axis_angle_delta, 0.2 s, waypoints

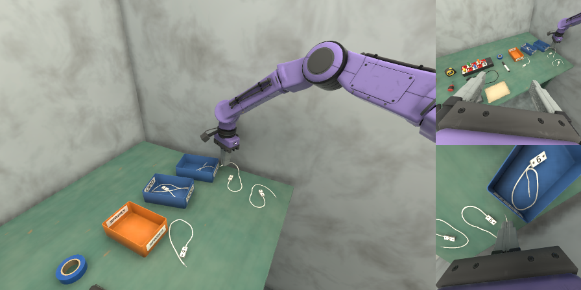R 360 -730 55, 1 -1 -100, 45 -89 2, 0. L 488 5 402, 40 -75 -52, -92 -35 -19, 94. Camera 516 -58 540, -16 -85 -51, -98 18 0

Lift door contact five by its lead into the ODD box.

right position: 0.0 0.2 2.6; rotation: -0.51 -0.29 -0.81 8.6
left position: 0.0 0.1 0.0
